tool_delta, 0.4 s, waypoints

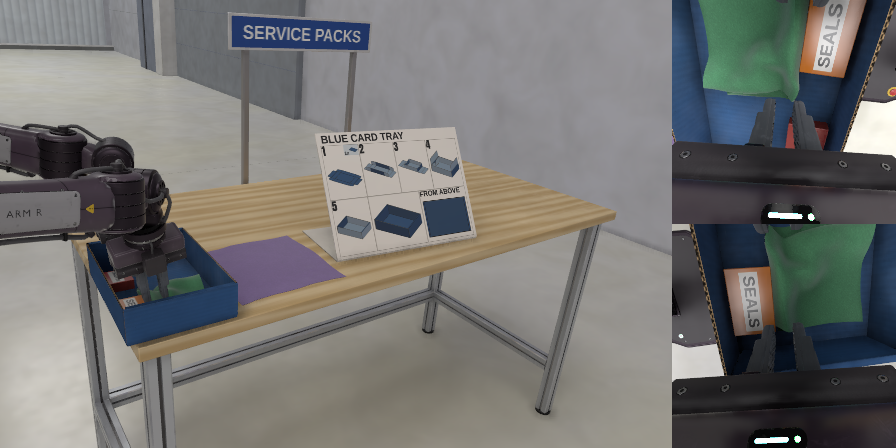R -280 468 802, -1 97 25, 82 -14 55, 18. L -335 465 891, 13 99 5, -82 14 -56, 18. Base. Camera 533, 2 37 93, 100 -7 0

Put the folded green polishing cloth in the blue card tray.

R511547455506500501500 L488459454494499500500 B500500500
